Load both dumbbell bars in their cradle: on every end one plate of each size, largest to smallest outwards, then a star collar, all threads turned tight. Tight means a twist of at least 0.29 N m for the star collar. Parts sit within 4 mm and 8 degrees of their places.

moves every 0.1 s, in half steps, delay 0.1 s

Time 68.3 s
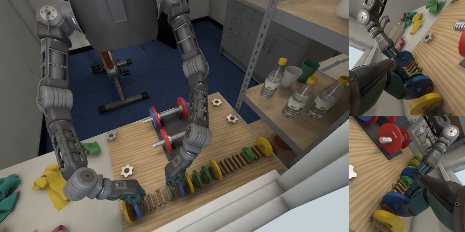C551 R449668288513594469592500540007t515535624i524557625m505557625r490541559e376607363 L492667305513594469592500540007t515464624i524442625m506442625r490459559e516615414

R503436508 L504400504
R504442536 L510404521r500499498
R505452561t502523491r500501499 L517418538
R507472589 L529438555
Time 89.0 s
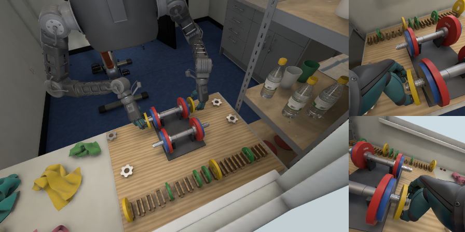C551 R446675387524597510523505403041t515518624i523575625m506575626r490540566e340634420 L515674414459589519457463582042t514482624i524425625m506425625r490459566e519624516

R524500510 L476500490i500499500
Ri501501500
Rt505499501
Rt506499501
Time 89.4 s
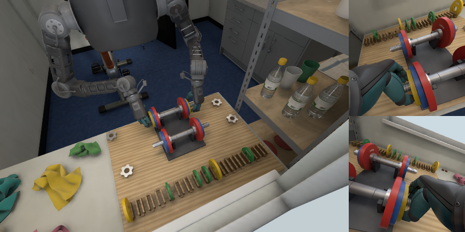C551 R452675389523597510523504403041t511519624i522575625m506575626r490540566e345637421 L509674411460590519456463582041t515482624i521426625m506425625r490459566e517626513

R504490502501498498500t507499501 L497492501i503498500
R492474498498496499500i503501501 L507476504499504502500i503497500
R484458483496488500500t508498500 L519460494496512500500i503498500
R479458458489476504500i502500500 L532456471490528493500i503500501
R478464428482462509500t500505500i500493500m500494500e461464422 L544456444484544487500t500495500i500510500m500505500
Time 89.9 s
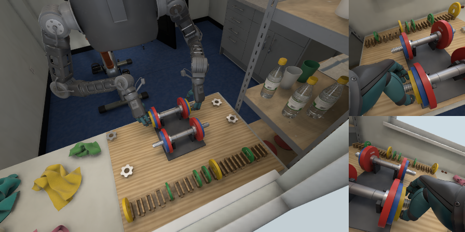C551 R450671388523597510526503404042t517518625i525576626m506575626r490540566e343636419 L510670411460590519458464583043t515482624i524423625m506425625r490459566e520625514

R479472400474448512500t497505500i499493500e455448402 L554454415478560482500i499511500
R480480378471438513500t496505500i499493500m500494500e454436394 L557454394472570479500i499506500m500505500
R482488370469436513500t498505500i499495500m500496500e460430402 L554460384470574479500t500497500i499503500m500505500e579490401
R487492370469436513500 L546470377470574479500t500497500e562492394
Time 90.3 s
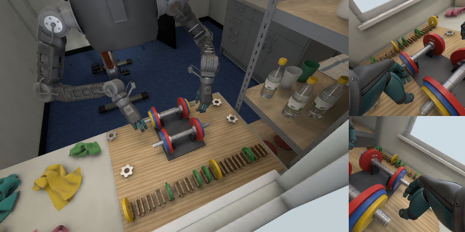C551 R446665373515599501552493415033t517522625i524570626m506570626r490540566e335626402 L519662399476595519485477596032t515478624i524432625m506429625r490459566e536623500

R488496371469434513500t500502499i500497499m500498499 L535482372469576478500t500496500e545494388
R489498369469434513500t500502500i500500499m500499500 L525496369470576476500t500499500i500501500e526498386
R487500369469434513500 L512510369470576476500t500494499i500504499m500503499r500500499
R486500377471438513500 L502518376470572479500t500499500i500501500m500501500r500501500
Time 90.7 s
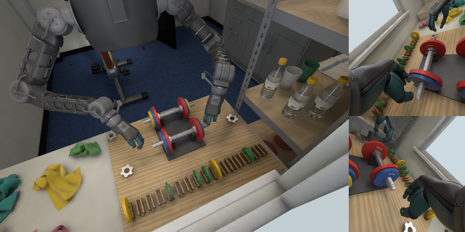C551 R444664343508598482588485455024t515526624i524565625m506566625r490540566e331612384 L530657370501600503541496591025t515474624i523434625m506434625r490459566e546622478

R488502389475444510500 L498518387473564482500t500494499i500503499m500503499r500500499
R491502402478450509500e524442443 L498516401477556484500t500501501i500498501m500499501r500500501
R492502409478454509500e530452450 L500514411479550483500
R491500411478456509500 L501512418482542487500
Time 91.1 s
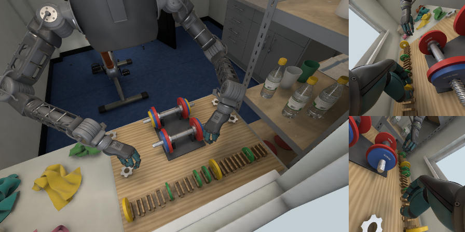C551 R441664319510594468599488495024t515527625i524566625m506566626r490540566e334599371 L531660346512598483577502564019t515470624i523436625m506436625r490460565e545621456

R489502414479456510500 L503512423484538487500i500499500m500499500
R491504411480458508500 L503510432488528492500
R491506402480458508500 L504508442
R493506411484468505500 L503504459
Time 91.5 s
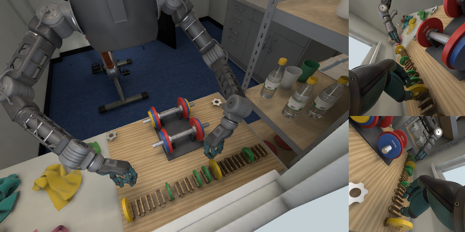C551 R439664300516589458596496526024t515527625i524566625m506566626r490540566e343596364 L532662329513594469591501541023t515473625i523434626m506434625r490460566e541618439

R496502433 L502504479
R495504462 L501502494
R496502480
hold
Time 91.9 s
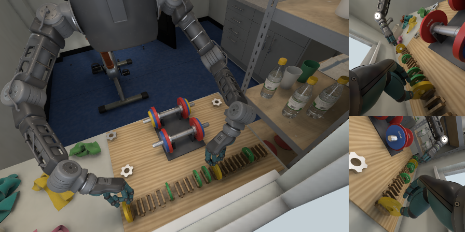C551 R438665285520587454592500540024t515527625i524566625m506566626r490540566e354598361 L532663324513594469592501540024t515473625i523434626m506434625r490460566e539617433

L500500500
R500502500
hold
hold
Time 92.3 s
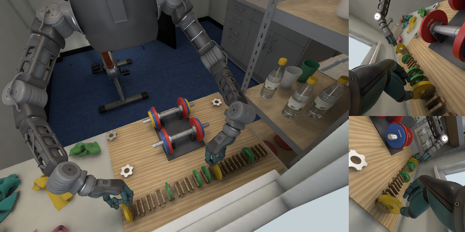C551 R438665284520587454592500540024t515527625i524566625m506566626r490540566e355598361 L532663323513594468592500540024t515473625i523434626m506434625r490460566e539617433

R499506502 L501506498
R498516504 L500514496
R498526504 L498526495
R499534502t500502500m500498500 L499534497t500497500i500502500m500501500
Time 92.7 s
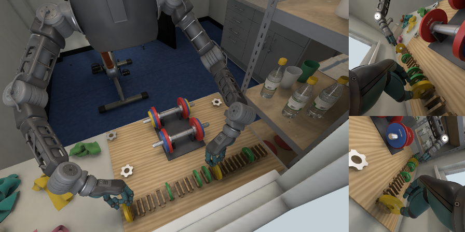C551 R438667285520587454592500539024t515527625i524566625m506566626r490540566e355599361 L532664323513594469592500540024t515473625i523434626m506434625r490460566e538617433

R500534500t500506500i500496501m500494500 L500534500t500494500i500506500m500505500
R502530501 L500528500t500494500
R500518500t499505500i500495500m500494500 L500518500t500494500i500506500m500505500
R500508500t499505500i500493500m500494500 Lt500494500i500506500m500505500
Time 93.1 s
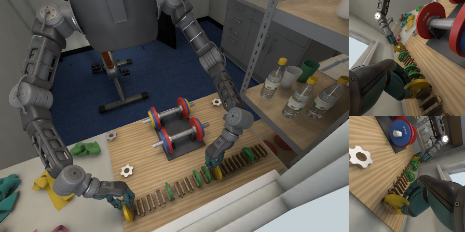C551 R438672285520587454592500540018t516531625i524565626m506562626r490540566e358602362 L532670323513594469592501540016t515469625i523438626m506437625r490460566e536618432

Rt500505500i500493500m500494500 Lt500494500i500507500m500505500
Rt500501499i500494499m500500499 Lt500499499i500501499m500503500
Rt500503499i500497499m500497499 Lt501490496i499506497m500503498r500500499
Rt501512496i499495498m500494497r500500499 Lt502482493i498509496m500507496r500500497
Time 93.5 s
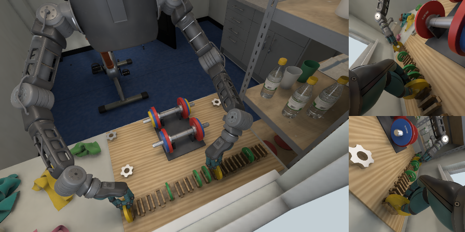C551 R438674285520587454592500540009t515534625i524557626m506557626r490540566e358602362 L532672323513594468592501540008t515465625i524442627m506441626r490460566e536618432

Rt502520493i498492497m500490496r500500497 Lt502477491i498512496m499509495
Rt503524491i497489496m499489495 Lr500500497
R500496500r500500497 L500496500r500500497
R500492500r500500497 L501490498
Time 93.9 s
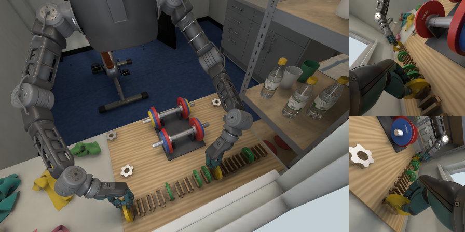C551 R438674285519587454592500539006t515536624i524557626m507557626r490541563e358602362 L532672323513594469592501540006t515463624i524442626m506442625r490460563e536618432

R500476500m500488494e489484495 L501476498i497512495r500500497
R501456498r500500497e480474490 L501454498
R502446496 L504440502r500499497
R503448504t502522491r500501497 L505440507
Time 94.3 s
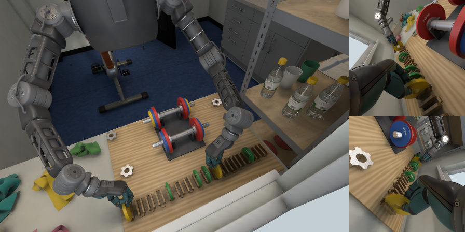C551 R438670285519587454592500540006t515536624i523557626m507557626r490541560e356600361 L532668323513594469592500540006t515463624i524442626m506442625r490460559e537617432

R506454523 L512446530
R512458544 L517450555r500499498
R518464567t501522492r500501498 L524462581
R525470589 L528478597
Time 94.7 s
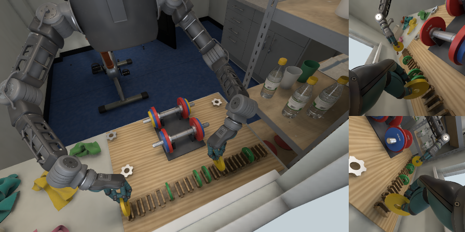C551 R439661290519587454592500539006t516536624i523557626m508557626r490541557e350596361 L534657329513594468592500540006t515463624i524443626m506442625r490458557e542617439

R526482600 L529500608
R527498607e462488513 L525516615
R528514610e472494511 L521524618
R530520609 L514524614
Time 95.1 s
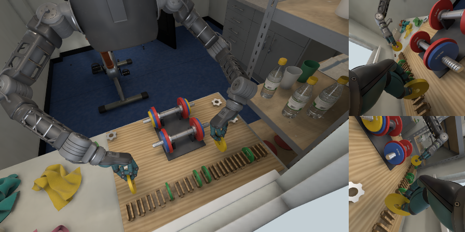C551 R444658309519587454592500539006t516536625i523557626m508557626r490542556e340593364 L539656350513594468592500540006t515463624i524443626m506442625r490458556e550617460

R530522609 L501524606
R530518609 L485526597
R529518604 L476522580
R525516593 L478516558
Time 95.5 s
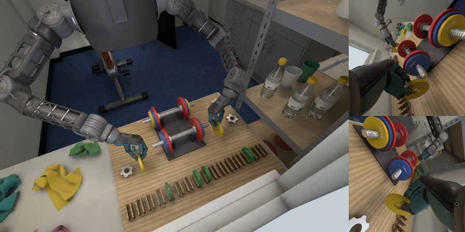C551 R450663332520587454592500540006t516536625i523557626m508557626r490542556e337596367 L539662372513594468592500540006t515463624i524443626m506442625r490458556e553614483

R520512572 L487508531
R515508550 L493502514
R508504529
R506500514 L500498500
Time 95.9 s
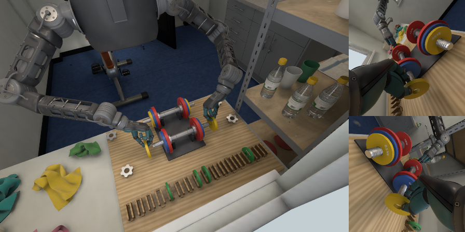C551 R454666348520587454592500540006t516536625i523557626m508557626r490542556e338602370 L535665381513594468592500539006t515463624i524443626m506442625r490458556e553611491

R502498505
hold
R500498500
hold
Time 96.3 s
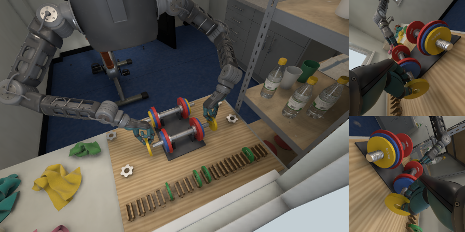C551 R455666350520587454592500540006t516536625i523557626m508557626r490542556e338603371 L535665381513594469592500539006t515463624i524443626m506442625r490458556e553611491

hold
hold
hold
hold
hold
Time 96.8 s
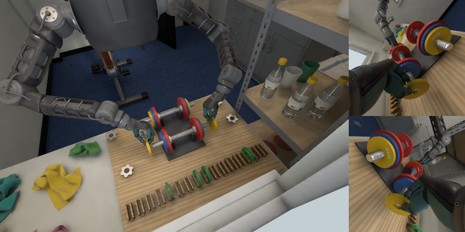C551 R455666350520587455592500540006t516536625i523557626m508557626r490542556e338603371 L535665381513594469592500539006t515463624i524443626m506442625r490458556e553611491

L501496498
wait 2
R503496499
R511494501500500496500 L491492496498500504500
R520492501501500494500 L484490492496500507500
R519496503503500495500 L485492490
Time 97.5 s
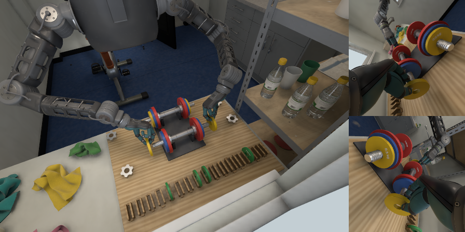C551 R456666350521587455592498540006t516536625i523557626m508557626r490542556e338603371 L534664381512594468592502539006t515463624i524443626m506442625r490458556e553612491

R513498502t500522491i499490496m497487493r500501500 L490496493498500504500
R508500502 L493498496
R508500502 L493500496
R508502502m500489494 L495502497
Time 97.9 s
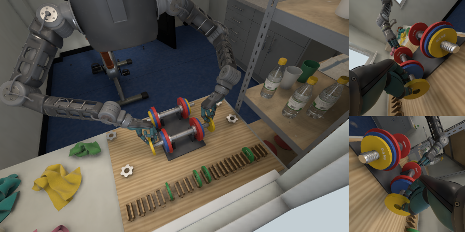C551 R458666351523587456592496540006t515536625i525557626m505556626r490543556e340604371 L532664379509594467592505539006t515463624i524443626m506442625r490458556e552613491

R508500502 L494502495
R512500504 L489500495
R516498508 L484498492
R513498506 L487496494
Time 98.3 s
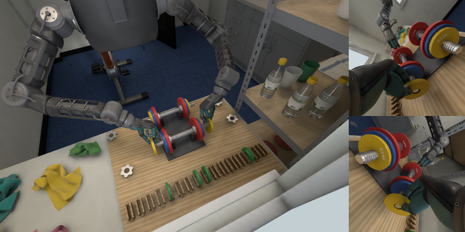C551 R460667351523587456592496540006t515536625i525557626m505557626r490543556e341605370 L530665379509594467592505539006t515463624i523443626m506442625r490458556e551614490

hold
L500498500
L500498500
hold
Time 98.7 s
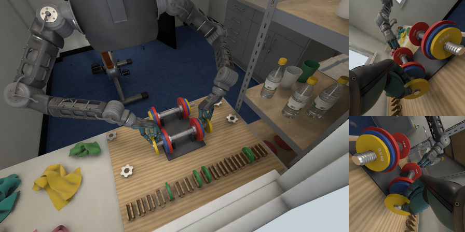C551 R462667352523587456592496540006t515536625i525557626m505557626r490543556e343606370 L529665378509594467592505539006t515463624i523443626m506442625r490458556e551614489

hold
Rt500519493i498492497m500490495 L500496500t502482493i498510496m500508496r500499500
Rt500508498i499497499m500496498 L500498500t501492498i499504499m500504499
Rt500499500i500501500m500501500 Lt500501500i500499500m500499500r500501500
R500496500 L500494500r500501500
R497476505t500498500i500502500m500502500 L500476504t500503500i500498500m500497500
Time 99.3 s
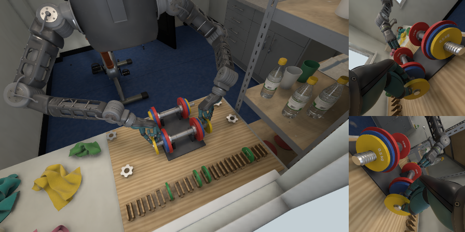C551 R462667352523587456592496540007t515535625i525557626m505557626r490543556e343606370 L529665378509594467592505539007t515464625i523442626m506441626r490457556e551614489

R494456508501502498500t500496500i500504500m500504500 L500458509502496501500t500504500i500496500m500496500
R488456505509518496500t500484499i499514499m500516499r500498504 L506456510504482506500t500516500i500484500m500485500r500501504
R483470498519538494500i499515499m500516499r500497506 L513468509506462514500r500502506e496494527
R475482492532560489500r500498508 L526482511512440521500r500502506e482504536
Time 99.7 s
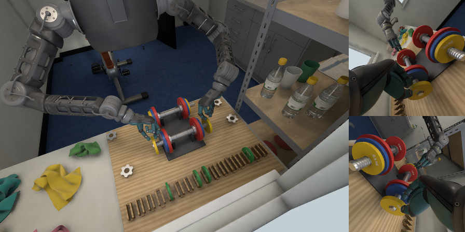C551 R461660353522587456593494536021t515528625i525564626m505565626r490543557e340605371 L529658379510594468590506544022t515471625i524435626m506434626r490458557e553612491

R470490485538574486500t500497500i500505500m501504500 L534492513515424528500r500500506
R468504479541582485500r500500504 L538506510515416532500r500500504
R471516477541584485500m501500500 L537518507515414532500
R478526478541584485500 L532528503515414532500r500500501e437550518
